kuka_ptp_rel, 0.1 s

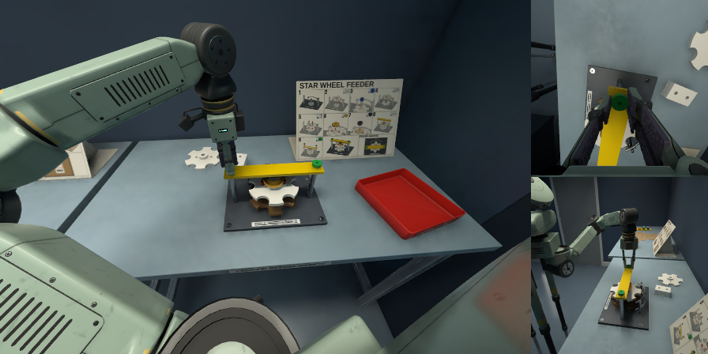R joints -50 118 65 111 55 101 -150, 595 -102 166, 0 0 -100, 98 -19 0, 25. Torso joints 605. Base. Head -25 43. Camera 231 -35 460, 66 -31 -69, -43 -90 0

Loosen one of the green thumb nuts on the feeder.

PTP_REL {A1 -0.14, A2 0.23, A3 0.15, A4 -0.02, A5 -0.16, A6 -0.23, A7 -1.14}
GRIP(0.0)
